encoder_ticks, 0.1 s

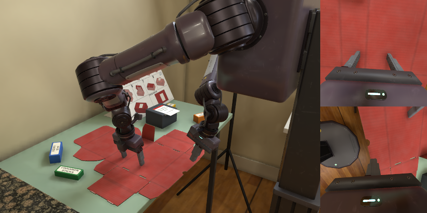R joints 62 25 -124 114 -43 -59 80, 260 -57 40, 31 8 -95, 95 -11 30, 0. L joints 62 24 -102 72 -49 -7 44, 465 60 17, 0 -26 -97, -100 -1 0, 80. Torso joints 849. Base. Camera -167 759 632, 54 -75 -39, -81 -59 1
2750,2337,635,3351,1563,1381,2954,0,2752,2325,891,2871,1491,1970,2549,80,849,0,0,2048

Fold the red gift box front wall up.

2744,2277,574,3327,1630,1352,2907,0,2741,2315,885,2848,1504,1976,2538,80,847,0,0,2048
